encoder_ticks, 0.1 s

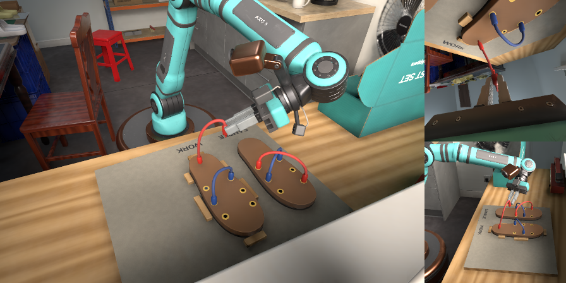R joints -20 21 84 -52 107 119, 781 77 184, -15 -86 -49, 98 -18 1, 12. Camera 1247 -94 533, -75 21 -62, 27 96 0
1825,2288,3006,1453,3261,3407,12

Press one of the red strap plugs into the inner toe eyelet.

1828,2334,2970,1459,3250,3414,0
